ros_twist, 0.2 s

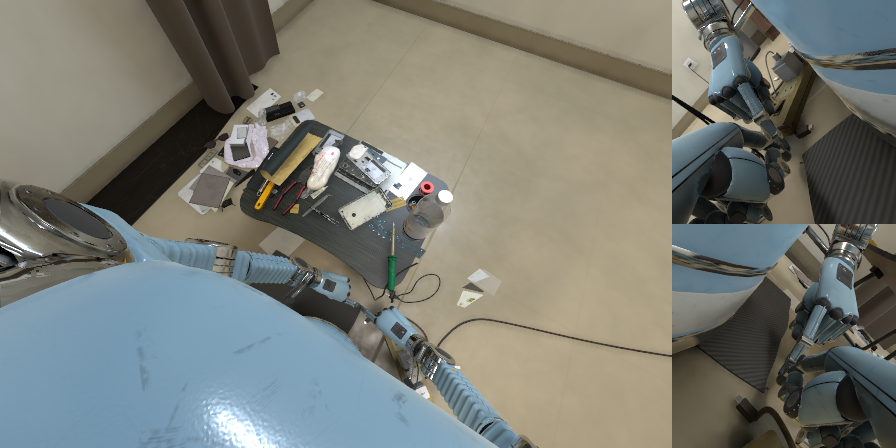R 336 -123 48, 9 -9 -99, 21 97 -7, 0, tips 34 119 86, 32 166 127, 6 63 69, -9 58 62, -21 58 56. L 342 47 47, 13 8 -99, -15 99 6, 0, tips 34 -119 86, 32 -167 127, 6 -62 69, -9 -58 63, -21 -58 57. Camera 277 29 925, 31 19 -93, 52 -86 0

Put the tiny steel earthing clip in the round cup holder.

right_twist: {linear: {x: 0.002, y: -0.003, z: -0.008}, angular: {x: 0.00, y: 0.00, z: 0.00}}
right_gripper: {position: 0.000}
right_thumb: {thumb_x: 0.000, thumb_y: 0.000, thumb_z: 0.000}
right_index: {index_x: 0.000, index_y: 0.000, index_z: 0.000}
right_middle: {middle_x: 0.000, middle_y: 0.000, middle_z: 0.000}
right_ring: {ring_x: 0.000, ring_y: 0.000, ring_z: 0.000}
right_little: {little_x: 0.000, little_y: 0.000, little_z: 0.000}
left_twist: {linear: {x: 0.001, y: 0.000, z: -0.008}, angular: {x: 0.00, y: 0.00, z: 0.00}}
left_gripper: {position: 0.000}
left_thumb: {thumb_x: 0.000, thumb_y: 0.000, thumb_z: 0.000}
left_index: {index_x: 0.000, index_y: 0.000, index_z: 0.000}
left_middle: {middle_x: 0.000, middle_y: 0.000, middle_z: 0.000}
left_ring: {ring_x: 0.000, ring_y: 0.000, ring_z: 0.000}
left_little: {little_x: 0.000, little_y: 0.000, little_z: 0.000}
